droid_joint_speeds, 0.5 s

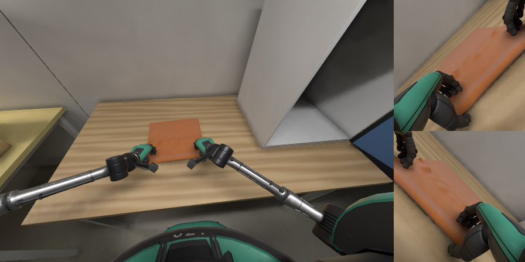R joints 13 31 -45 112 3 -57 39, 438 -60 820, 15 5 -99, 94 29 16, 50, tips 15 14 125, 21 79 125, 4 79 125, -12 79 121, -27 82 109. L joints 44 62 -81 118 7 -48 73, 429 172 819, 13 -3 -99, -97 20 -13, 50, tips 15 -14 124, 21 -79 126, 4 -79 125, -13 -79 122, -28 -82 109. Torso joints 321. Base. Head -6 46. Camera 102 -8 1375, 66 -7 -75, -10 -100 1

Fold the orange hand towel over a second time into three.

[0.00, 0.00, 0.00, -0.01, 0.00, 0.00, 0.00, 0.60, 0.000, 0.013, 0.001, 0.000, -0.010, 0.000, 0.000, -0.010, 0.000, 0.001, -0.011, 0.000, 0.000, -0.008, 0.000, 0.00, 0.00, 0.00, 0.01, 0.00, 0.00, 0.00, 0.68, 0.000, -0.008, -0.001, 0.000, 0.010, 0.000, 0.000, 0.010, 0.000, 0.000, 0.010, 0.000, 0.000, 0.010, 0.000, 0.000, 0.000, 0.000, 0.000, 0.00, 0.00]
